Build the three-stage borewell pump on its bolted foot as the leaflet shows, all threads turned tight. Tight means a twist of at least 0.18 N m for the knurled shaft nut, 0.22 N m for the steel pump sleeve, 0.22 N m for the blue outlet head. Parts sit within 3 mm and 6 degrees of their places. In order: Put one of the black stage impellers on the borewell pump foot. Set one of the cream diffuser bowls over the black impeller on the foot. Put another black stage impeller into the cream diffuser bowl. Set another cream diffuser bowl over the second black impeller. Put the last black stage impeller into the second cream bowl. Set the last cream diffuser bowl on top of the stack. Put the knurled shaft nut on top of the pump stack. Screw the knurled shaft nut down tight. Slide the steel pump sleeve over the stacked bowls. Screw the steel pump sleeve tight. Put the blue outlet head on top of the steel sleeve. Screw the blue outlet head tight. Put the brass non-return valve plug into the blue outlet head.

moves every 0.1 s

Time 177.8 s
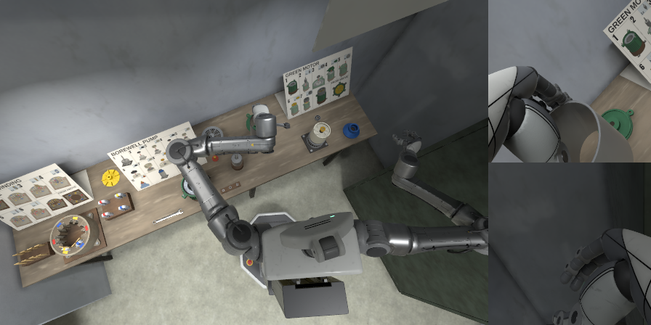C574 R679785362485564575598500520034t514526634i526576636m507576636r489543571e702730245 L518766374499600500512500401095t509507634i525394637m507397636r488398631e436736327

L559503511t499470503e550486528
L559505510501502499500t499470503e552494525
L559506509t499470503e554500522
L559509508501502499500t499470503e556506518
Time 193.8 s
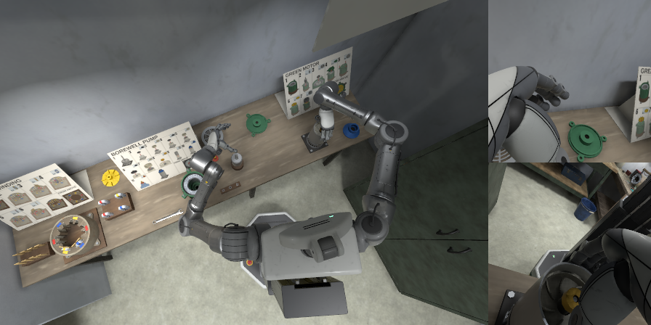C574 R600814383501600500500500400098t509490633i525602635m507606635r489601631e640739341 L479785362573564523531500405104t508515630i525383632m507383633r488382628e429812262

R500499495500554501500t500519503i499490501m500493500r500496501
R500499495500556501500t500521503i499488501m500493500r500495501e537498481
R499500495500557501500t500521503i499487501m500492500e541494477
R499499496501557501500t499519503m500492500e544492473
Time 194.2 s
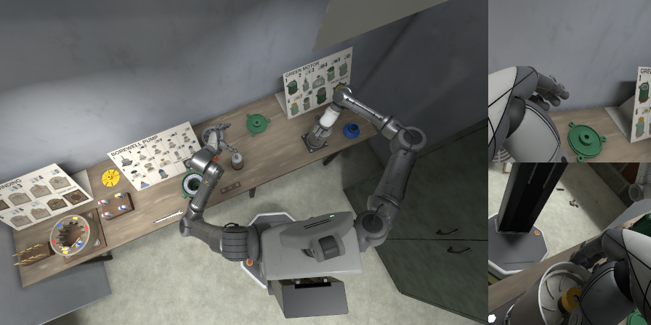C574 R599814382501600500428500430092t509494634i526601636m507604635r488600631e655738333 L480785362573564523531500405104t508515630i525383632m507383633r488382628e430811261

R498499496501557501500t499518503e544490470
R498499497501557501500t499518503e541486469
R498499498501554500500t499519503
R499500498501550500500t499519503
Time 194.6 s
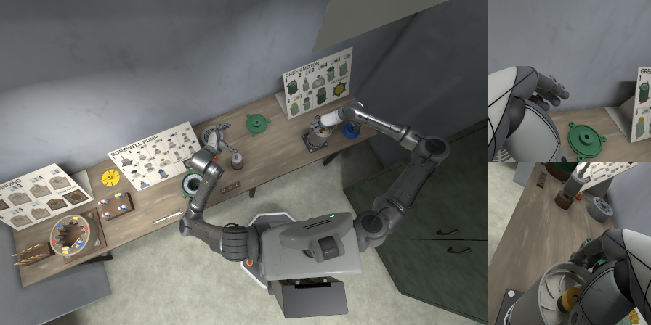C574 R598814381501600499400501501093t509494634i526601636m507605635r488601631e671732321 L480785362573564523531500405104t508515630i525383632m507383633r488382628e429812262

R499500499502545500500t499519503e515477484
R499500499502539501500t498518503i498487501
R499500499501534501500t498518503
R499500498500532500500t498518503r501496500
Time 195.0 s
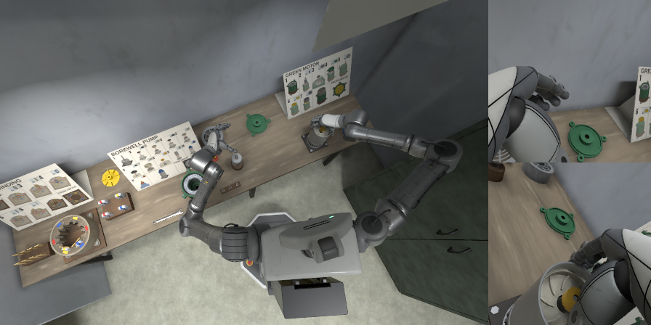C574 R597814382501600499415501553094t509493634i526602636m507605635r488601631e676725316 L479785362573564523531499405104t508515630i525383632m507383633r488382628e430812261

R499500498500536500500t498519503
R499500499501542500500t498519503
R499500500502547500500t498519503
R499500501502552500500t498518503
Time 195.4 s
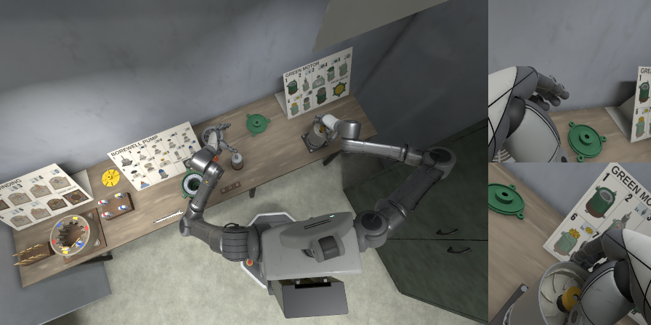C574 R596814383500600499461501592093t509494634i526602636m507605635r489601631e679738312 L480785362573564523531499405104t508515630i525383632m507383633r488382628e430812261

R499500502501555500500t498517502
R500500502501556500500t498518502m500491500e469528527
R501500502501556499500t498518503
R501500502500556499500t497517502r500495500
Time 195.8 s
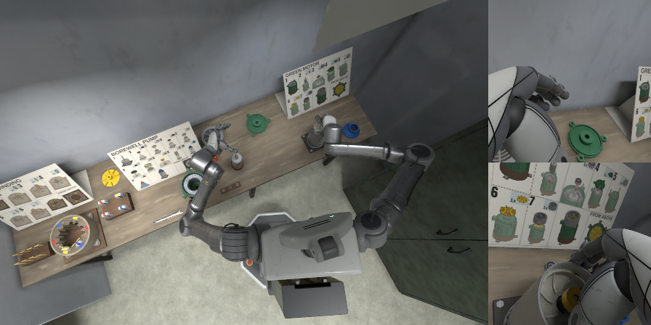C574 R596814384499600501540500592093t509494634i526602636m507605635r489601631e669751321 L479785362573564523531499405104t508515630i525383632m507383633r488382628e430812262

R502500501499557499500t497517502e454517532
R502500500499557499500t498518503e453496534
R502500500499551498500t497517502r500495501e459478531
R502499499499540498500t497517503e467474524
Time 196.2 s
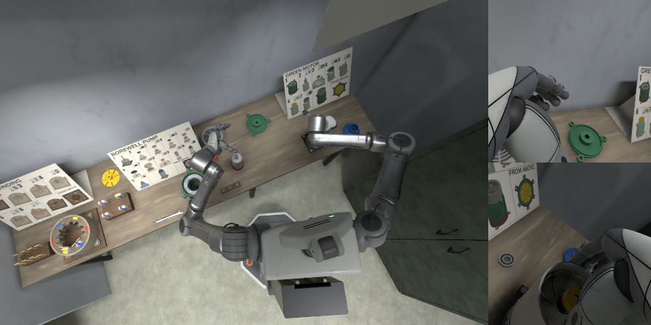C574 R597815385499600501592500540093t509494634i526601636m507604635r488601631e653750333 L480785362573564523531499405104t508515630i525383632m507383633r488382628e430812262

R502499498499527499500t497518503e478481515
Rt497518503r501496500
R500499498499504500500t497519503
Rt497519503
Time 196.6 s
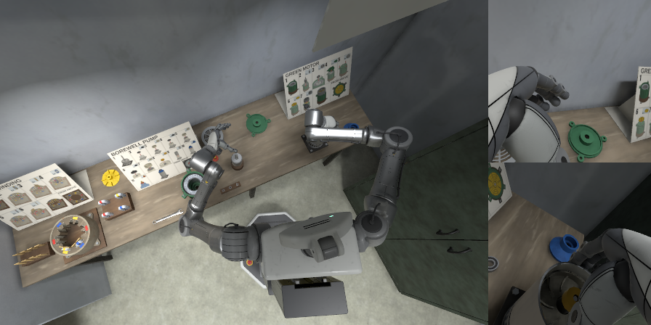C574 R597814385499600500597501523094t509493634i526601636m507605635r489601631e648745337 L480785362573564523531500405104t508515630i525383632m507383633r488382628e430812262

R500500498500500499500t497519503
Rt498510502i499493501m500496500r500498500
Rt500501500i500499500m500499500r500499500e497495502
Rt500499500i500501500m500501500r500501500e496491503
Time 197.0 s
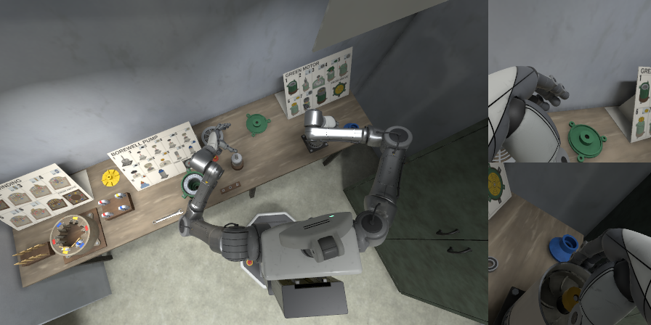C574 R597815385500600500597500523095t509492634i526602636m507605635r489601631e648745337 L479785362573564523531500405104t508515630i525383632m507383633r488382628e430812262

R500499498500499500500t500499499e498490502
Rt500499499i500501500m500501500r500501500e496492503
Rt500499499m500501500r500501500
R500499499500494500500t499495497i500504500m500505500r500505500
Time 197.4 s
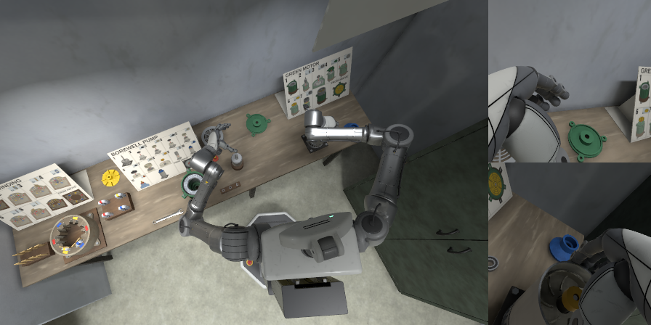C574 R597814385500600500597500524098t509491633i526604635m507607635r489603631e647741338 L479785362573564523531499405104t508515630i525383632m507383633r488382628e430812262

R499499499500483500500t499489495i499512498m500511498r500511500
R499499498500470500500t499492496i499514496m500510497r500514498
R499499497500456500500i499509497r500511497
R499499496500446501500t500501500i499503498
